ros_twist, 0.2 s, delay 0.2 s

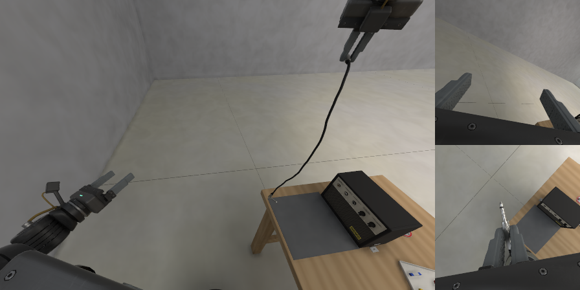R 655 -201 687, 40 -9 -91, -23 -97 -1, 10. L 366 428 347, 98 -17 -7, -13 -93 34, 110. Base. Camera 133 22 765, 74 19 -65, 24 -97 0

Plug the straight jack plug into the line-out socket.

right_twist: {linear: {x: -0.054, y: -0.225, z: -0.032}, angular: {x: 0.02, y: 0.05, z: -0.55}}
right_gripper: {position: 0.000}
left_twist: {linear: {x: 0.000, y: 0.000, z: 0.000}, angular: {x: 0.00, y: 0.00, z: 0.00}}
left_gripper: {position: 0.110}
cmd_vel: {linear: {x: 0.000, y: 0.000}, angular: {z: 0.00}}
